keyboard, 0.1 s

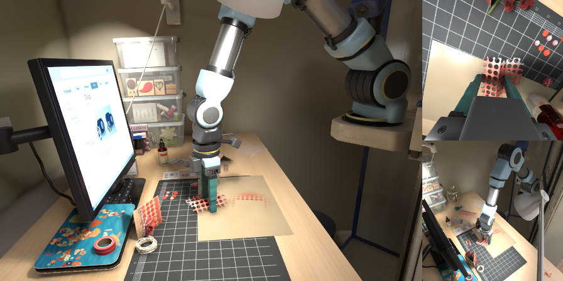R -23 370 606, -1 100 4, -36 -4 93, 48. Camera 387, -1 31 95, 100 5 0

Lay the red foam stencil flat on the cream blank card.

> x9
